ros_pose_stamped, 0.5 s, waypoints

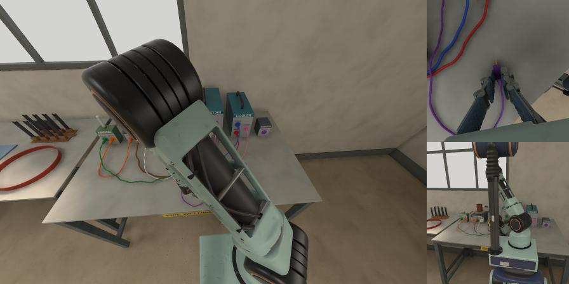R 329 115 807, 32 -29 -90, -48 -87 11, 14. Base. Head -4 46. Camera 0 129 1481, 69 -5 -72, -7 -100 0
pose: {position: {x: 0.3292, y: 0.1151, z: 0.8067}, orientation: {x: 0.947, y: -0.229, z: 0.196, w: 0.108}}
gripper: {position: 0.0145}
base: {forward: 0.0000, left: 0.0000, turn_left: 0.000}
head: {pan: -0.071, tilt: 0.802}

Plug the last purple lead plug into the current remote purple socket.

pose: {position: {x: 0.3654, y: 0.0699, z: 0.8489}, orientation: {x: 0.954, y: -0.200, z: 0.199, w: 0.098}}
gripper: {position: 0.0003}
head: {pan: -0.068, tilt: 0.801}
